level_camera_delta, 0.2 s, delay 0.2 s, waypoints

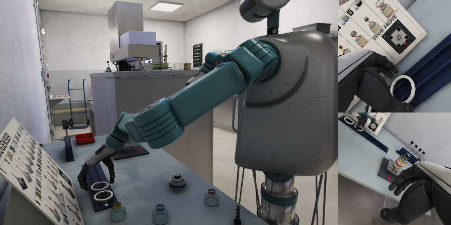R 126 135 1119, 0 100 0, -98 0 -19, 38, tips 14 20 124, 24 73 125, 7 73 125. L -250 363 708, 0 100 0, 90 0 44, 69, tips 15 -4 125, 24 -89 126, 7 -88 126. Base. Camera 393, -1 18 98, 100 3 0

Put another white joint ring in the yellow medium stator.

R500500500t499501500i500500500m500500500 L501507501500500499475t500486500i500513500m500512500 B501500500
